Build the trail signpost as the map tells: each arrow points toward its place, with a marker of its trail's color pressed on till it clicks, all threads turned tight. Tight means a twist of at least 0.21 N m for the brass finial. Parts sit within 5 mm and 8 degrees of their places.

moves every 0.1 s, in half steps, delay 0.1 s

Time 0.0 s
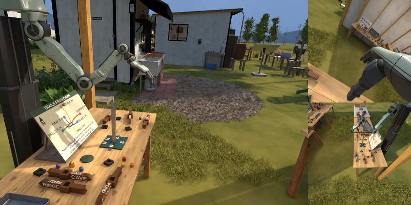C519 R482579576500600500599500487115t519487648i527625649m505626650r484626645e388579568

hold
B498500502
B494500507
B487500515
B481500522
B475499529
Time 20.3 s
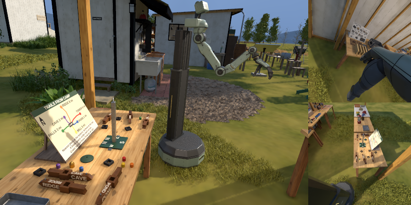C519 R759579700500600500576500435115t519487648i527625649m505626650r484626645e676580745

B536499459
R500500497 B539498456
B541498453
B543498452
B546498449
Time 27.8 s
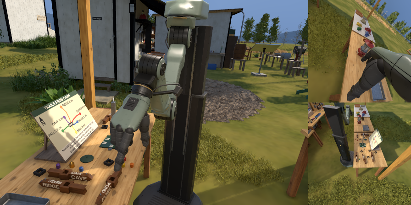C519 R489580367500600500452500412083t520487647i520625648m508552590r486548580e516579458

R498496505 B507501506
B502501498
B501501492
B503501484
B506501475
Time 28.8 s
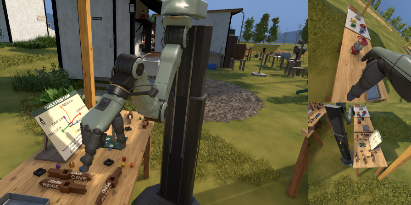C519 R466579367500600500443500418083t520487647i520625648m508552590r486548580e503579454

B513500439
B514500436
R499500501 B514500432
B515500430
B515500430
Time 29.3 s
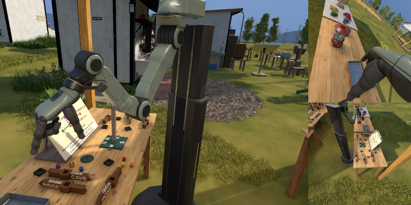C519 R426579382500600500426500433083t520487647i520625648m508552590r486548580e482579459

B515500430
B514500431
B514500433
B514500437
B513500441
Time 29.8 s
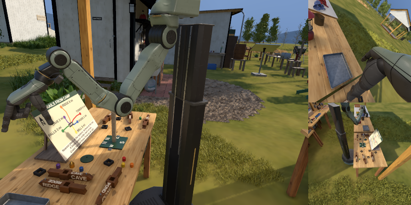C519 R388579409500600500412500453083t520487647i520625648m508552590r486548580e461579469

B511500446
B510500452
R503498499 B509500459
B508500467
B506500475
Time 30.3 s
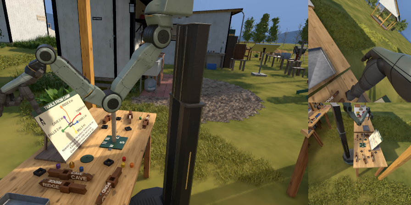C519 R364579435500600500404500471083t520487647i520625648m508552590r486548580e447579480

R501500498 B504500483
R503500497 B502500491
hold
hold
hold
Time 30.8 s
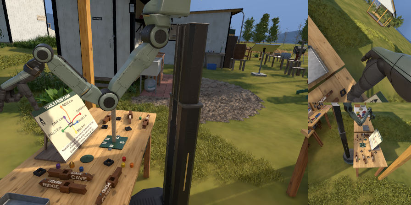C519 R358579444500600500403500477083t520487647i520625648m508552590r486548580e443579484

hold
hold
hold
hold
R509514506500498500500
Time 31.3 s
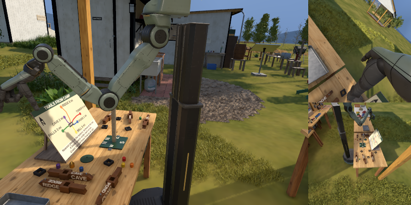C519 R358579443500600500403500476083t520487647i520625648m508552590r486548580e443579484

R518530512500496500500t500502501i500493502
R526546520500492500500t500505501i500490501
R533560524500490500500t500508501i500488501
R542574530500488502500t500510501i500489500
R548582534500486502500t500510500i500490500
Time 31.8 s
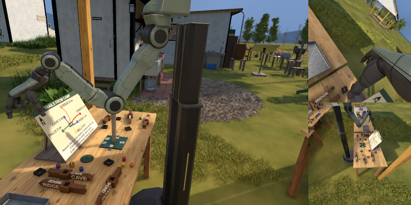C519 R364589447500600500404500471073t520491648i520614650m508552590r486548580e451586489

R549588536500482500500i500490500
R551588538498480500500t500505499i500490500
R551588538498476500500t500503498i500489500
R551586538500472500500t500506500i500489500
R549586538500472502500t500509500i500489500
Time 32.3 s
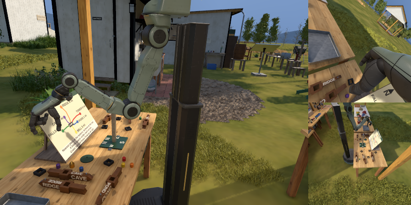C519 R377613457499600499411499454053t520503649i520598650m508552590r486548580e473598502

R549586538500472502500t500510500i500489500
R551588538500472500500t500511500i500495500
R551588538498472500500t500511500i500495500
R549586538498474500500t500511500
R547584537500478500500t500511500
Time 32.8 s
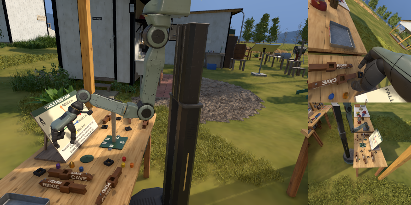C519 R391638468498600498428497431032t520517649i520586650m508552590r486548580e492602511

R543578535500480500500t500505499i500493499m500500499
R540568530500484500500t501521495i503476494m500500497r500501497
R533556524500486500500t500501500i500501500m500501500r500501500
R526546520500488500500t500502500i500502500r500500501
R515532514t499493502i498514503m500500502
